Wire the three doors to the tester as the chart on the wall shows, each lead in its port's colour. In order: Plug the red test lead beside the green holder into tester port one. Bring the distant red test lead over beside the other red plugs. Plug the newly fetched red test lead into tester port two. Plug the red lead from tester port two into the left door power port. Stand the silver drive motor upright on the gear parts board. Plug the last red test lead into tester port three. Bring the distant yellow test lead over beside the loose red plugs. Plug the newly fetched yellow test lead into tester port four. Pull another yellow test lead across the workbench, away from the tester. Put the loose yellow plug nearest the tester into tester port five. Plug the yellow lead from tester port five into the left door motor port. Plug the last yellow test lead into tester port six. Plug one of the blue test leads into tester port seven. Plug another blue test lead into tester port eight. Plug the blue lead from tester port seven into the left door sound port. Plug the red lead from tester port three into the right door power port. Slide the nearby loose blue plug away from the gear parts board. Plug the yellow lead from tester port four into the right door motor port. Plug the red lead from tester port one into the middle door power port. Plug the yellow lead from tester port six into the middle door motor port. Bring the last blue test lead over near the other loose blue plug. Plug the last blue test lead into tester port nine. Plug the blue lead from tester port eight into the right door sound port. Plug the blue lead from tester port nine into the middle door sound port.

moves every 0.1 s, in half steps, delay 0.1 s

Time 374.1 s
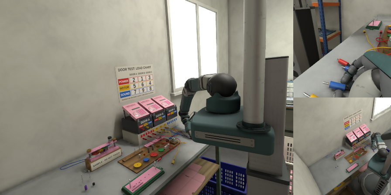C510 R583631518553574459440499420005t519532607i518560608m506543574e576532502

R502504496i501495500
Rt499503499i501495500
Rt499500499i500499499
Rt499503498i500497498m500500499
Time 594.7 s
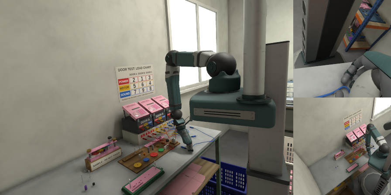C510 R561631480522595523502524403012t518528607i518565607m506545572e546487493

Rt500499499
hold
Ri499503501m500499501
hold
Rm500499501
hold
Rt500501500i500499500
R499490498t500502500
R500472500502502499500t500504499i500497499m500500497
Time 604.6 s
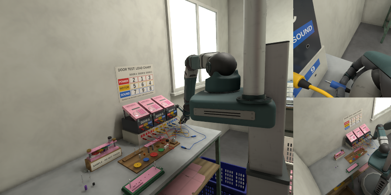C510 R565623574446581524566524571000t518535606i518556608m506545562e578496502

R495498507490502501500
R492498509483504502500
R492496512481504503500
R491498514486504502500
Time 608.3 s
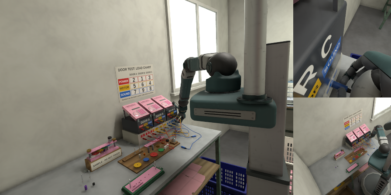C510 R558622581443582512568538563000t515536605i519557608m506545562e575499502

R492500512507498499500
hold
hold
R495500510t504514492i503485491
R497500508500500500500t501505497i501494497
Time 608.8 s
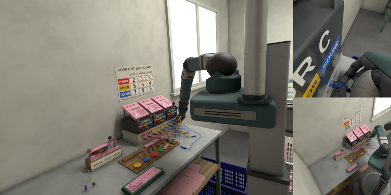C510 R558623581443581513567537564000t515536605i519557608m506545562e575499502

R497500505t500499500i500501500
R500500503t500497500i500503500
Rt501495501i500505500
Rt501492503i499508500m500499505
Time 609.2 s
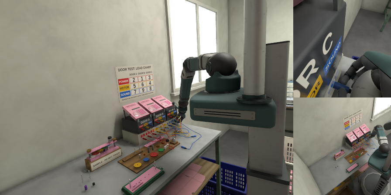C510 R558622582443581513567536564004t515533605i518560608m506545562e574499502

R502502499500500500500t502495501m500498507
Rt502498500i499503500m500498508
R504498499m500500506
R507492496500502500500m500501505
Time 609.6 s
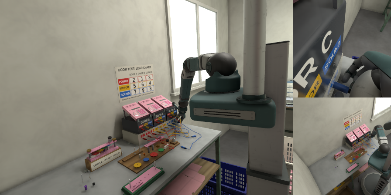C510 R558623581443581513568536564011t517528606i517565608m506543571e575499502

R512486492
R518480490500504500500m500500502
R522476489500504500500
R530472482500504500500
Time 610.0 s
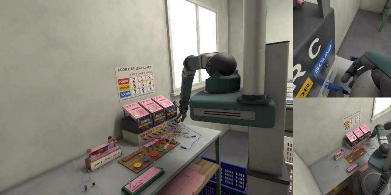C510 R561619580444581515569536563011t517528606i517565608m506543574e577494502

R536470474499504498500
R541470465499500496500
R543470458499490490500
R546466449497470479500
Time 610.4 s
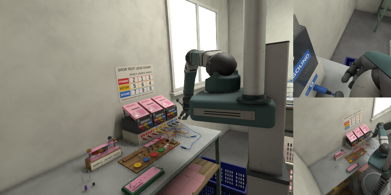C510 R569613574445582515570535562011t517528606i517565608m506543574e581484500

R552464441494452468500
R550466438490436461500
R545468439489428460500
R535476446484422461500
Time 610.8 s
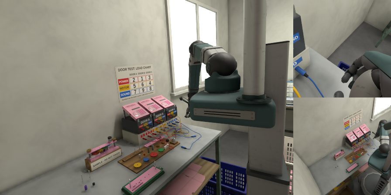C510 R580606561465593495550524583011t517528606i517565608m506543574e586472497

R526482454478418463500
R520486459475416466500
R520486459478414469500
R520486456479414473500
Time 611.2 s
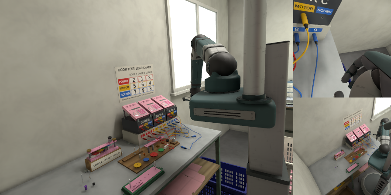C510 R587603550501596471502529596011t517528606i517565608m506543574e587467494

R520486456479414476500
R517488459477412480500
R514492458476412481500
R507498459473412487500
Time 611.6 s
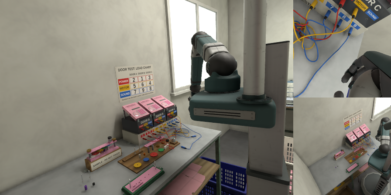C510 R593600540541586470448549570011t517528606i517565608m506543574e587464493

R500504460471412491500
R493508461469414495500
R491512463467414499500
R491512463467414505500
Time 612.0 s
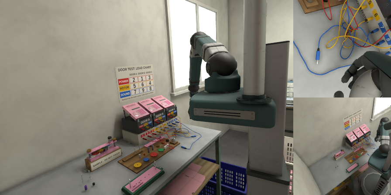C510 R593601532559579485422561515011t517528606i517565608m506543574e584466494

R490512461465414509500
R490510461466414513500
R488512462468416518500
R480520475466418522500
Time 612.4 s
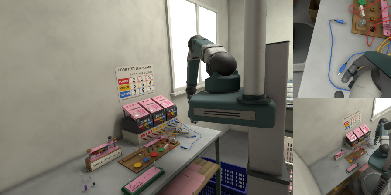C510 R591603526557582501425552459011t517528606i517565608m506543574e582470496

R470532487466422525500
R459542501467426526500
R453546509470432526500
R451546511471436528500
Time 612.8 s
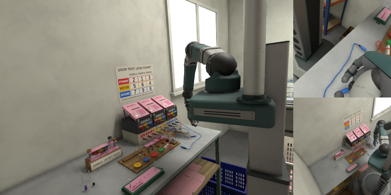C510 R582612524536593506459522411011t517528606i517565608m506543574e576483500

R454546511471440528500
R464538510476452524500
R474526507482468519500
R487512503492484509500
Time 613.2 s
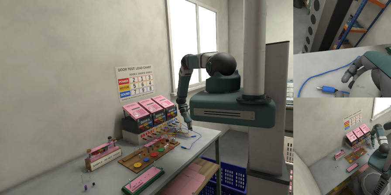C510 R574619526518598498491500400011t517528606i517565608m506543574e571498502

hold
hold
R500500500500500500500
hold
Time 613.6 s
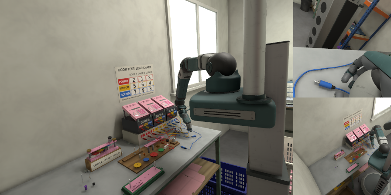C510 R573620526516599498493499400011t517528606i517565608m506543574e570499502

hold
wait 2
R506510495500502500500
R512522487
R515534481500504500500
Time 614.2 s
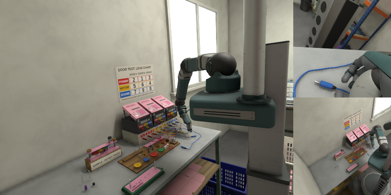C510 R574622525516599498492499400011t517528606i517565608m506543574e571501502

R514540480
R511540485500502500500
R506534492
R502524496
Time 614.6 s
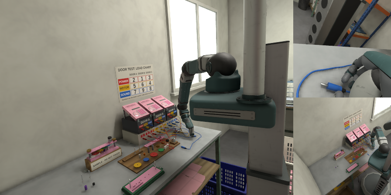C510 R576630522516599497490499400011t517528606i517565608m506543574e573506502

R499514498
hold
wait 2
Rt500500501i500499500
Rt500505501i501495500
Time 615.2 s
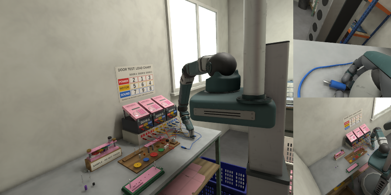C510 R576632521516599497491499400011t517529606i517565608m506543574e573508502

R502500499
R503502497t500504500i501495500
R505502496t500502500i500495500
Ri500495500
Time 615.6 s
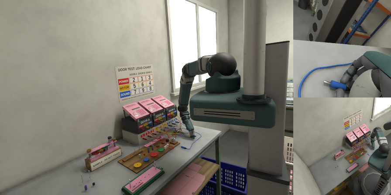C510 R577632521516599497490499400003t517534606i518559608m506543574e573507502

R502502496500502500500t500497500i500497500
R502502496t500499499i500499499
R503502497t501502498i501498498m500500497
Rt501505498i501497498
